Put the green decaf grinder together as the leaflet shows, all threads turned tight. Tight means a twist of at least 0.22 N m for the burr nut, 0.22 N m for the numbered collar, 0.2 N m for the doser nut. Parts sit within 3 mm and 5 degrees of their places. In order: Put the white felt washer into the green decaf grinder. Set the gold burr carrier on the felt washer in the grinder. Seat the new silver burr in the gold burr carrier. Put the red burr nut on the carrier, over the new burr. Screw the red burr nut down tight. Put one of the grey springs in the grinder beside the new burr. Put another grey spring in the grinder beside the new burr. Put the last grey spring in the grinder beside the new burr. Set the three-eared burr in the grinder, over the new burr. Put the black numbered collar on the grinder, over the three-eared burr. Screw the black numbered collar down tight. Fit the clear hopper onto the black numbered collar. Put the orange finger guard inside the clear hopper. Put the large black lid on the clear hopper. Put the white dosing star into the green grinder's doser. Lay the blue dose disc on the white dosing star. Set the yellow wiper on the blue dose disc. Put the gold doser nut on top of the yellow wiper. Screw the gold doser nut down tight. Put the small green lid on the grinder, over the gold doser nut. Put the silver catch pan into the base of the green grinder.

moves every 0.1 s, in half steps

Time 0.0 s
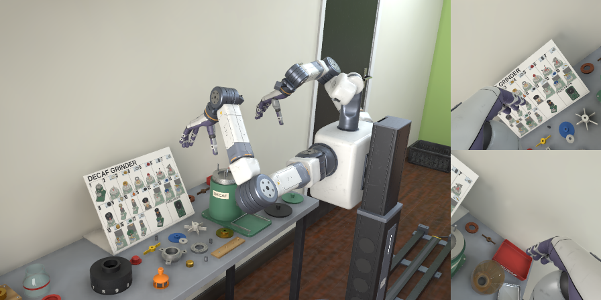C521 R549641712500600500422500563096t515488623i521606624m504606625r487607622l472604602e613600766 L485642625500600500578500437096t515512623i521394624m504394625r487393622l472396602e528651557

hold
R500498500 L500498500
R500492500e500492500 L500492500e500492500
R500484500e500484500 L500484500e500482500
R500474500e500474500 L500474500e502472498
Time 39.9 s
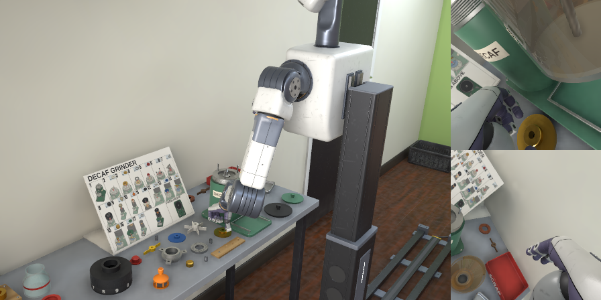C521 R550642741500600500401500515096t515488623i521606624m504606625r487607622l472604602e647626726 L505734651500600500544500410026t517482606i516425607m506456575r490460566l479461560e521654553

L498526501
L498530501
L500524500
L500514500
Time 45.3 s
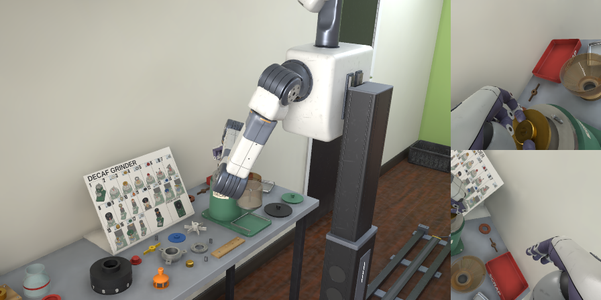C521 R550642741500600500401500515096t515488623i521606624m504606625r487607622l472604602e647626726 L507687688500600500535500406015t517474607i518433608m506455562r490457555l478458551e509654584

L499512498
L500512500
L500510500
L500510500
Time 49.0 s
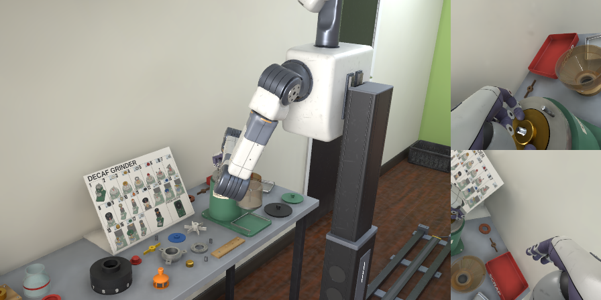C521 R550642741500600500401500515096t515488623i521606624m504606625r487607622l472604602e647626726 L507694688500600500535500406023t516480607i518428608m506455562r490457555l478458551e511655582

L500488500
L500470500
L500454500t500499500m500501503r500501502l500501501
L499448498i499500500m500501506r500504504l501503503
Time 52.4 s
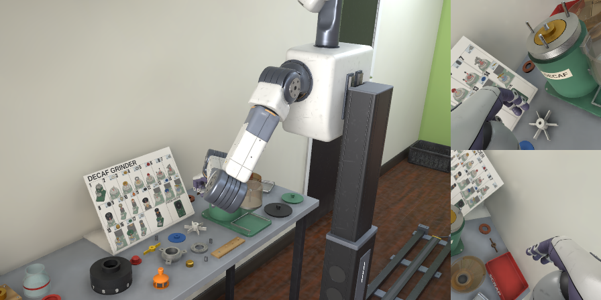C521 R550642741500600500401500515096t515488623i521606624m504606625r487607622l472604602e647626726 L490702640500600500539500408076t515499624i524407625m506407625r490460566l479461559e506640536

L469610410500492500500t499500500i500501500m500501500l500500501
L473610422500494500500t500501500
L477604436501496502500i500499500m500499500
L486584460501496502500
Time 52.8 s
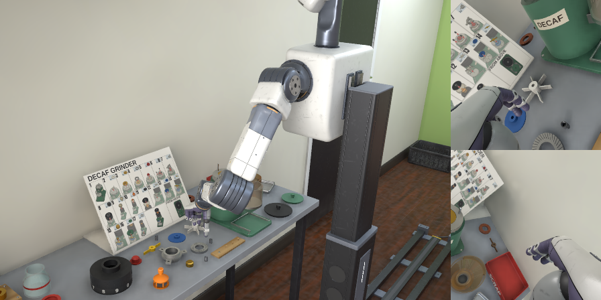C521 R550642741500600500401500515096t515488623i521606624m504606625r487607622l472604602e647626726 L484723624500600500543500410075t515498624i524408625m506408625r490460566l478461560e510637530

L492562478
L496530495l501500499
L499512498
hold
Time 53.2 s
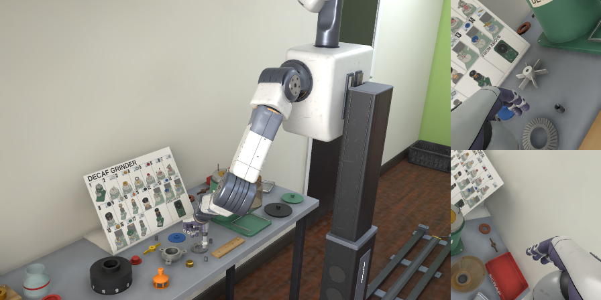C521 R550642741500600500401500515096t515488623i521606624m504606625r487607622l472604602e647626726 L483731622500600501544501410076t515499624i524408625m506408625r490460566l479461560e512639532

hold
hold
L501512502
L501526502497500500500
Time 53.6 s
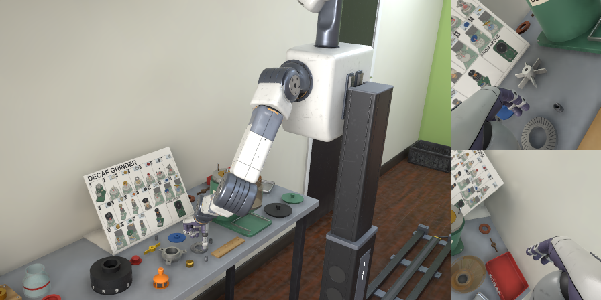C521 R550642741500600500401500515096t515488623i521606624m504606625r487607622l472604602e647626726 L484732622500600500544500410076t515499624i524408625m506408625r490460566l479461559e512640532

L503532500
L500526500
L502516499
hold
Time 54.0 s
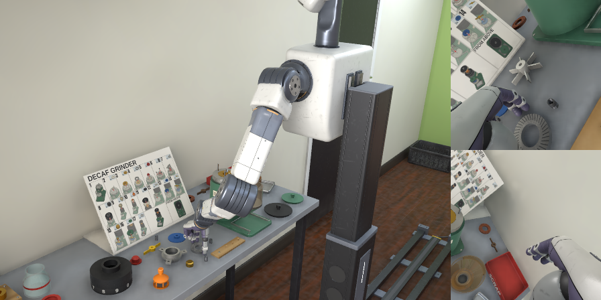C521 R550642741500600500401500515096t515488623i521606624m504606625r487607622l472604602e647626726 L484737622500600499544499410076t515499624i524408625m506408625r490460566l479461559e513642535

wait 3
L500502500
L500504500t500495500i500505500m500505500
hold
Li500505500m500505500
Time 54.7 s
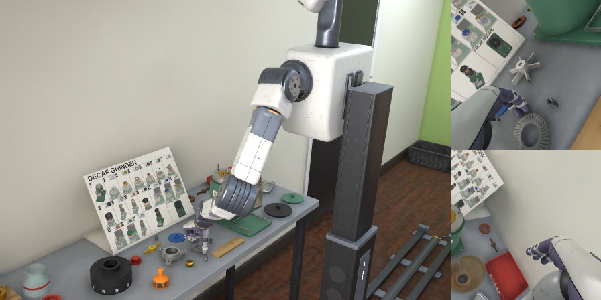C521 R550642741500600500401500515096t515488623i521606624m504606625r487607622l472604602e647626726 L484737622500600499544500410069t515495624i524412625m506410625r490460566l479461559e513642535

Lt500496500i500505500m500505500
Lt500496500i500505500m500505500
Lt500496500i500505500m500505500
Lt500501500i500505500m500505500
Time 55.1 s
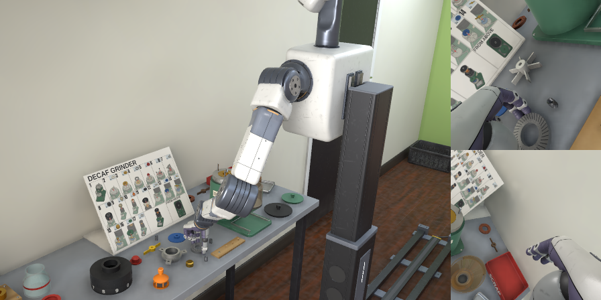C521 R550642741500600500401500515096t515488623i521606624m504606625r487607622l472604602e647626726 L484737622500600500544500410062t515492624i524416625m506414625r490460566l479461559e513642535

Li500501500m500505500
Lm500501500
L499504498t500492500i500503500m500502500r500500499
Lt501484499i499507500m500505499r500500497l500500498
Lt501479498i499510499m500508499l500500497
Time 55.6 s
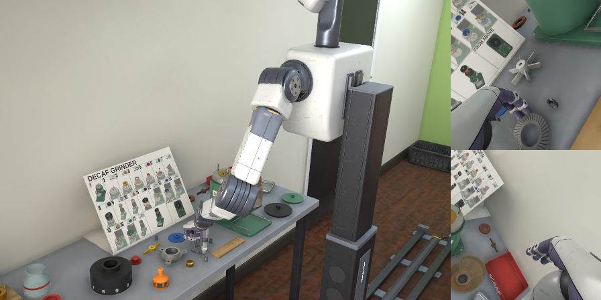C521 R550642741500600500401500515096t515488623i521606624m504606625r487607622l472604602e647626726 L484737622500600500544500410059t515491624i524417625m506417625r490460565l479461559e513642535

Lm500509498r500500497
Lt500481498i499512499m500511498r500500497l501500497
Lr500500497
Lr500500497l501499498
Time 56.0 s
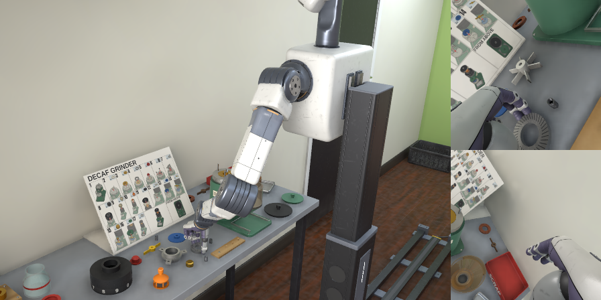C521 R550642741500600500401500515096t515488623i521606624m504606625r487607622l472604602e647626726 L484737622500600500544500410057t515490624i524418625m507418625r490460561l479461556e513642535

Lr500500497l500500498
hold
L500496500500500500500r500499498l500500498
L502488499
L501466502
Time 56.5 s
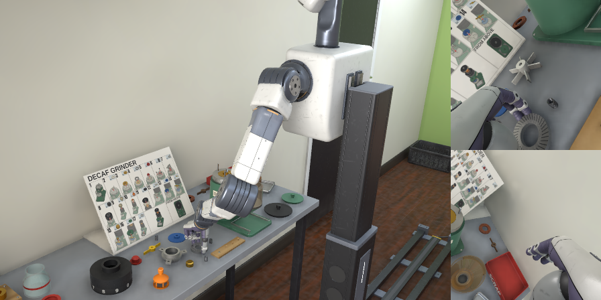C521 R550642741500600500401500515096t515488623i521606624m504606625r487607622l472604602e647626726 L484737621500600500544500410057t515490624i524419625m507418625r491459558l479460553e513642534

L501438504t501480498r499499499l500499499
L504408515500502500500
L508386527500506500500
L515378542500508500500t502480498r500499499l500499499
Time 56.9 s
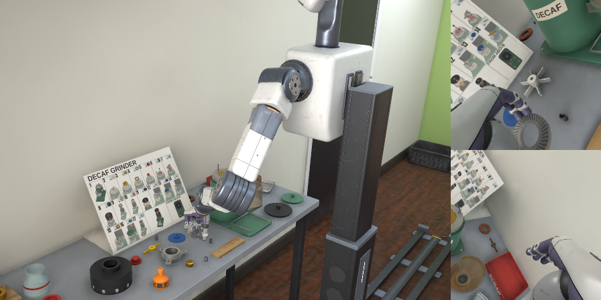C521 R550642741500600500401500515096t515488623i521606624m504606625r487607622l472604602e647626726 L484724623500600500544500410057t515490624i524419625m507418625r490458557l479459552e510637529

L519376556500508500500
L525384570499506498500
L528392580499508498500
L531402590500508500500
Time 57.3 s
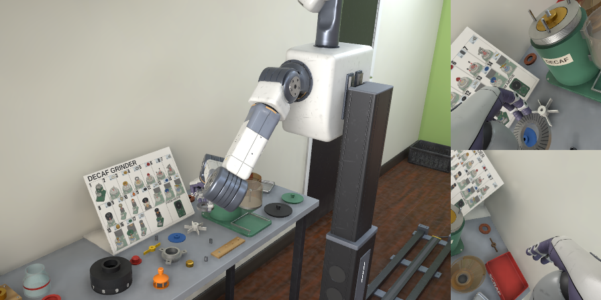C521 R550642741500600500401500515096t515488623i521606624m504606625r487607622l472604602e647626726 L489698636500600499539499408057t515490625i524419625m507418625r490458556l478459551e505636532

L533410599500508500500
L535420605502508499500
L539430610502508499500
L541438616500508500500
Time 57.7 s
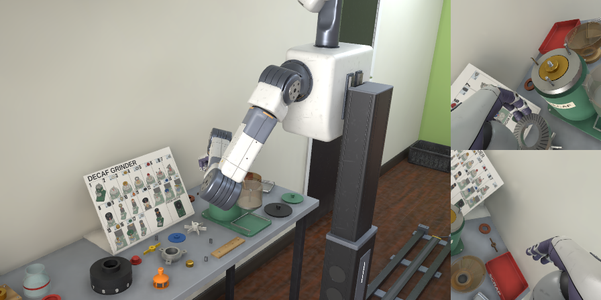C521 R550642741500600500401500515096t515488623i521606624m504606625r487607622l472604602e647626726 L495684653500600500534500406057t515490625i524419625m507418625r490458556l478459551e502645551

L542448620500508500500
L542464620500506500500
L541484616500506500500
L532510595
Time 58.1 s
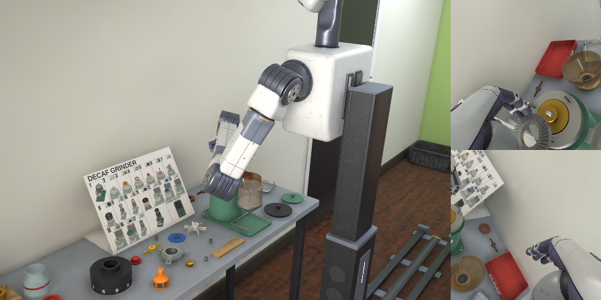C521 R550642741500600500401500515096t515488623i521606624m504606625r487607622l472604602e647626726 L504675679500600499529499404057t515490625i524419625m507418625r490458556l478459551e503651577

L522538562
L511552530502502499500e513506516
L505552509e507504497
L500536500e504502492
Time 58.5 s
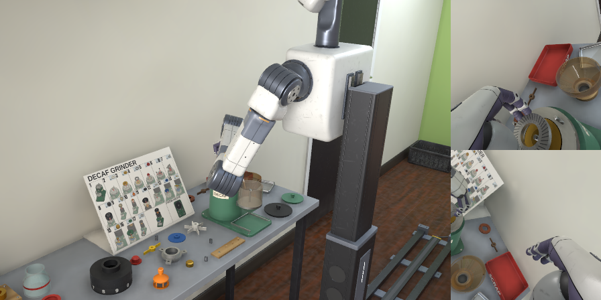C521 R550642741500600500401500515096t515488623i521606624m504606625r487607622l472604602e647626726 L507683688500600499527499404057t515490625i524419625m507418625r490458556l478459551e505652584

hold
hold
L500500500
hold
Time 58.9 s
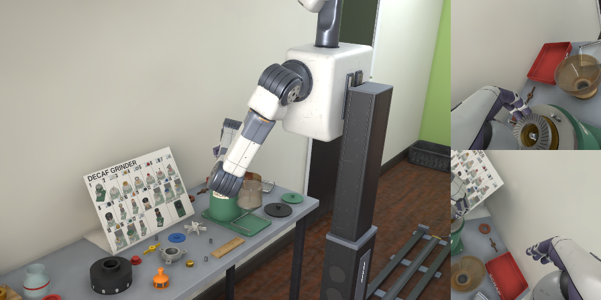C521 R550642741500600500401500515096t515488623i521606624m504606625r487607622l472604602e647626726 L507685688500600499527499404057t515490625i524419625m507418625r490458556l478459551e506652584

hold
L499500498501500502500
L500502500
L502504499
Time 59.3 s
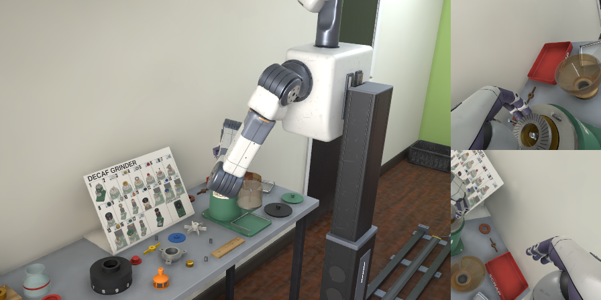C521 R550642741500600500401500515096t515488623i521606624m504606625r487607622l472604602e647626726 L507686688500600500527500404057t515490625i524419625m507418625r490458556l478459551e506653583

L500508500
L500510500
L500510500
L500508500
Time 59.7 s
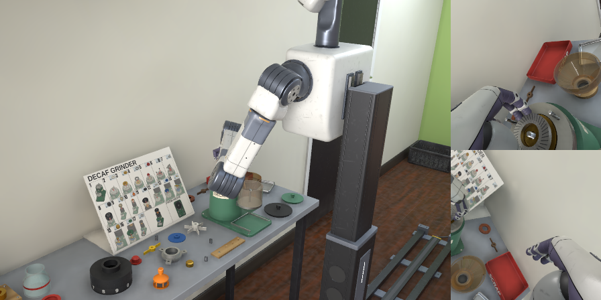C521 R550642741500600500401500515096t515488623i521606624m504606625r487607622l472604602e647626726 L507688688500600500527500404057t515490625i524419625m507418625r490458556l478459551e506653583

L500508500
L500506500
L500504500500498500500
L500504500
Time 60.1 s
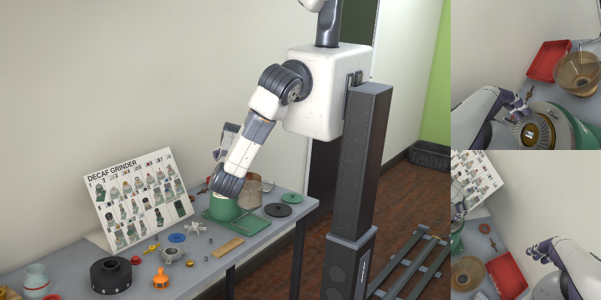C521 R550642741500600500401500515096t515488623i521606624m504606625r487607622l472604602e647626726 L507689688500600500528500404057t515490625i524419625m507418625r490458556l478459551e507653583

hold
L502502499
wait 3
L500500500t500490500i499505500m500505500
Lt500499500i500501500m500501500
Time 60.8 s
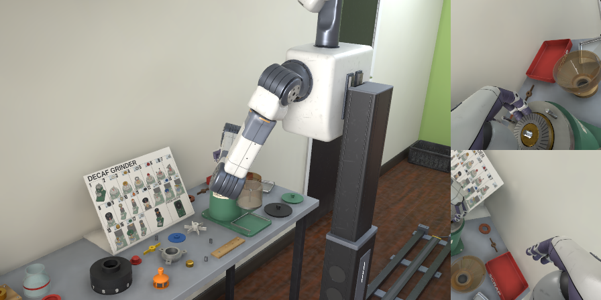C521 R550642741500600500401500515096t515488623i521606624m504606625r487607622l472604602e647626726 L507689688500600500528500404059t515492625i524418625m507418625r490458556l478459551e507653583

Lt500502500i500498500m500498500
Lt500504500i500496500m500496500
Lt500505500i500492500m500493500r500501502l500501501
Lr500503503l501502505
Lt500501500i500496500m500497500r500501506l500501504
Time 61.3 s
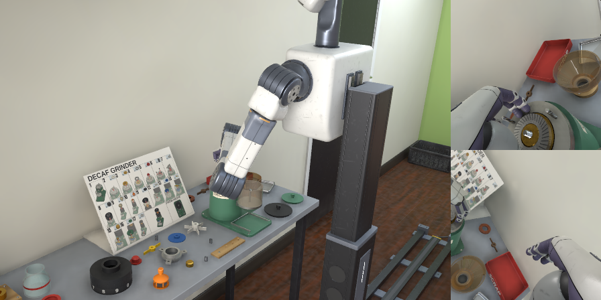C521 R550642741500600500401500515096t515488623i521606624m504606625r487607622l472604602e647626726 L507689688500600500528500404070t515496625i524411625m507411625r490459558l478460552e507653583

Lr500501504l500501503
Lr500500503l500501504
Li500501500r500500502l501501504
L500490500r500500502
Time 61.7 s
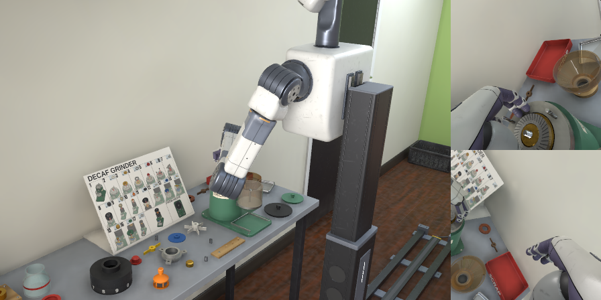C521 R550642741500600500401500515096t515488623i521606624m504606625r487607622l472604602e647626726 L507689688500600500528500404070t515496625i524411625m507411625r490460563l479461558e507653583

L500468500r500500502
L498448497t500489500i500511500m500512500r500500503l500500501
L495436494i500512500
L478444476500502500500t500490500i500511500m500512500
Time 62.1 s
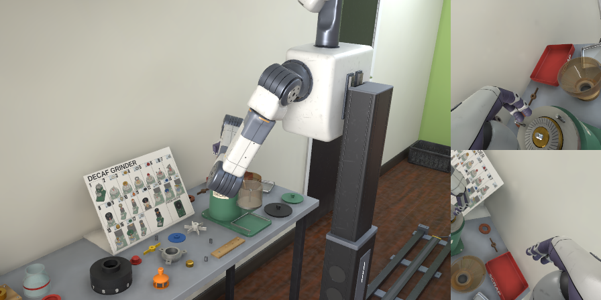C521 R550642741500600500401500515096t515488623i521606624m504606625r487607622l472604602e647626726 L507681687500600500528500404054t515488625i524419626m507420625r490460566l478461559e505652583

L456464451t500491500
L432492424t500498500i500505500m500504500
L418514407500502500500t500497500
L414528399t500514500i500486500m500485500
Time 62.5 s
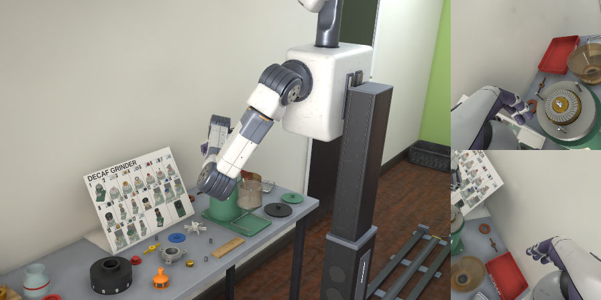C521 R550642741500600500401500515096t515488623i521606624m504606625r487607622l472604602e647626726 L496678675500600500527500404041t515482625i524426626m507426625r490460566l478461559e499648571

L414536399500502500500m500485500
L414542402500502500500t500496499i500504499m500503499
L415546404t500483498i499516499m499515499r500500499l501499499
L414550402500502500500t500491500i500507500m500510500r499500500l501500500
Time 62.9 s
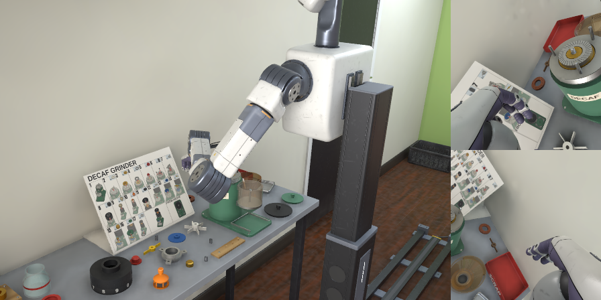C521 R550642741500600500401500515096t515488623i521606624m504606625r487607622l472604602e647626726 L477687653499600500525501403039t515480624i524427625m506426625r490460566l479461559e494640550

L417550405500504500500t500496500i500502500m500504500r499500500
L417552405t500496500i500503500m500501500r500500499
L419554406t500499500i500502500m500501500r501500500
L419556409500502500500t500495499i499504499m500503499r500500499
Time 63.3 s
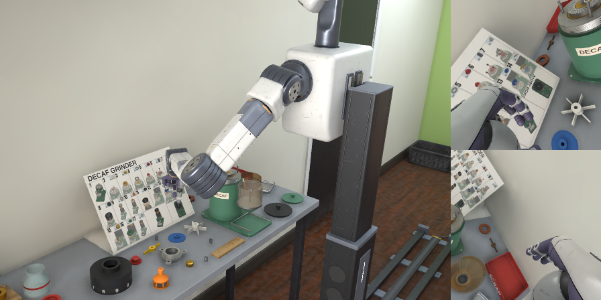C521 R550642741500600500401500515096t515488623i521606624m504606625r487607622l472604602e647626726 L461697635500600500524501403035t515478624i524428625m506427625r490460566l479461559e491629537

L419560409500504500500t500502500i500498500m500499500r500500501
L418562407
L421564407500502500500
L422566409500502500500
